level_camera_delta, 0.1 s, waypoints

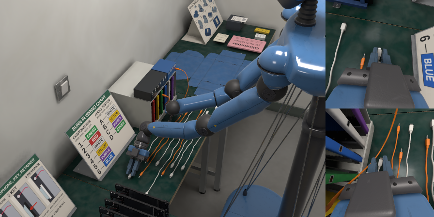R 60 1364 1717, 7 67 74, 99 5 -14, 20. L -160 1377 1262, -34 65 -68, -89 0 45, 15. Base. Camera 1395, 0 62 79, 100 1 0

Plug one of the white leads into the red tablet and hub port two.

R497513500504501500500 L500500500500499500485 B501500500
